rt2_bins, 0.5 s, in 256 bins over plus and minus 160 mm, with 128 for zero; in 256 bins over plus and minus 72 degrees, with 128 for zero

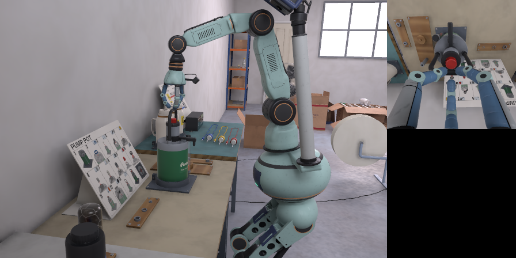R 422 46 353, 5 -1 -100, 66 75 3, 21, tips 0 -18 146, 16 9 146, -17 9 146. Base. Camera 319 1403 582, 1 -97 -24, -100 -2 2

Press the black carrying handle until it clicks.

0 129 128 130 128 128 128 230 128 131 128 125 127 128 131 127 128 128 128 128
